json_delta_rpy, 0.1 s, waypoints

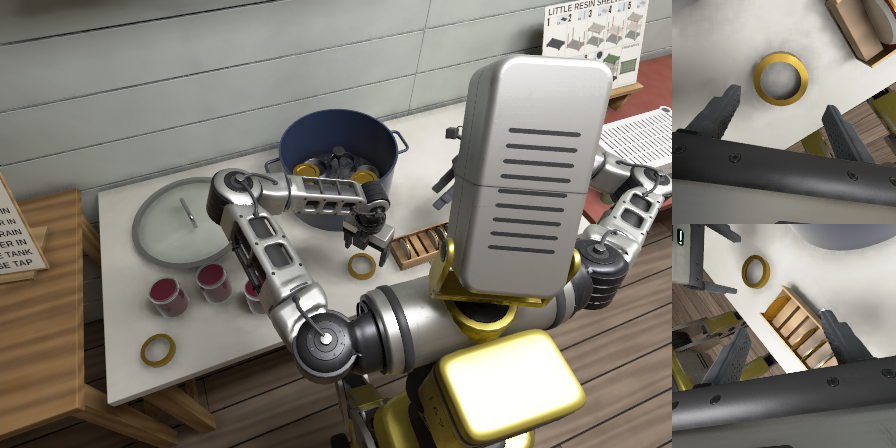R 396 -161 183, -4 59 -81, 83 -43 -36, 76. L 346 39 84, -1 0 -100, -76 -65 0, 88. Base. Camera -134 268 931, 56 -17 -81, -28 -96 2

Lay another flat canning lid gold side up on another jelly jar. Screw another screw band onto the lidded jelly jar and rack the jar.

{"right": {"position": {"x": -18.6, "y": -18.1, "z": -42.9}, "rotation": {"roll": 4.2, "pitch": -13.4, "yaw": 16.3}}, "left": {"position": {"x": 0.1, "y": 0.0, "z": 0.2}, "rotation": {"roll": -0.8, "pitch": -0.2, "yaw": -0.4}}}
